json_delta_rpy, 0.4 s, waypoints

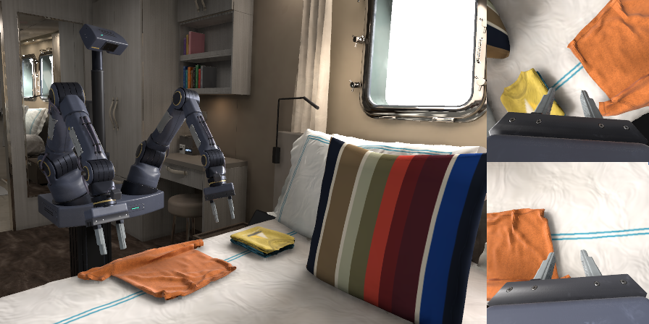R 593 -227 134, 34 2 -94, 8 -100 1, 49. L 583 207 137, 35 -1 -94, -63 -74 -23, 50. Base. Camera 1556 -658 548, -71 69 -15, 70 72 3

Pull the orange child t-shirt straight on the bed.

{"right": {"position": {"x": 72.6, "y": 62.1, "z": -29.7}, "rotation": {"roll": 1.1, "pitch": -7.7, "yaw": 2.0}}, "left": {"position": {"x": 46.1, "y": -42.3, "z": -22.4}, "rotation": {"roll": -9.1, "pitch": -1.2, "yaw": 25.8}}, "base": {"forward": -0.2, "left": -0.1, "turn_left": 0.0}}
